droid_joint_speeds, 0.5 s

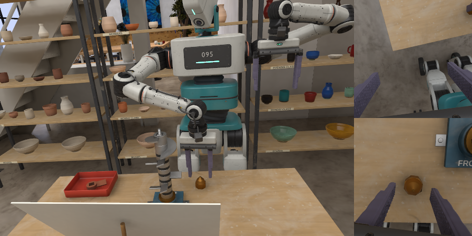R joints 80 17 -103 92 80 -74 -100, 430 -37 60, 0 0 -100, -5 -100 0, 66. L joints 138 64 -107 130 -58 97 -115, 300 249 358, 0 0 -100, 0 -100 0, 128. Torso joints 393. Base. Camera 1204 22 587, -92 -16 -35, -14 99 -8

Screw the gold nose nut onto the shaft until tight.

[-0.14, -0.05, -0.06, -0.15, -0.10, 0.11, -0.03, 0.49, 0.00, 0.00, 0.00, 0.00, 0.00, 0.00, 0.00, 0.00, 0.000, 0.000, 0.000, 0.000]
